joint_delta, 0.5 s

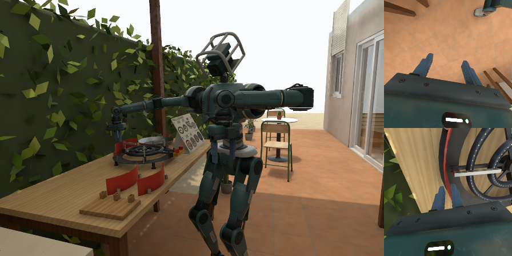R joints 77 76 -85 58 -89 83 122, 418 -637 142, 0 1 -100, -64 77 1, 16. L joints 101 69 -98 102 -86 92 -66, 441 370 231, 0 0 -100, -99 14 0, 70. Torso joints 433. Base. Camera 1038 911 471, -63 -76 -16, -76 64 -3

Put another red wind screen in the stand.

R532495530709468560292516 B500500500
